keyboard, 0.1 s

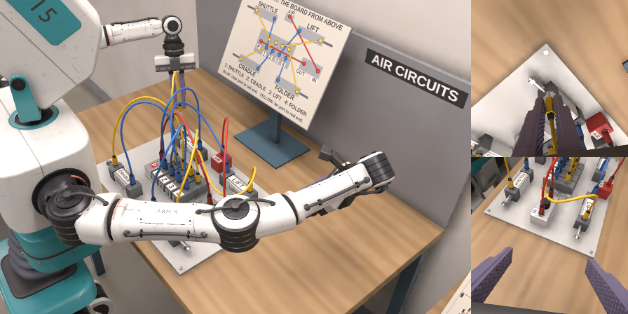R 146 817 801, -52 77 37, 58 0 82, 110. L -184 876 1328, 7 94 -34, 99 -3 12, 14. Base. Camera 1000, 0 64 77, 100 0 0

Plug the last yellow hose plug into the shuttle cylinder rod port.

L> d1 s9 k4 x14
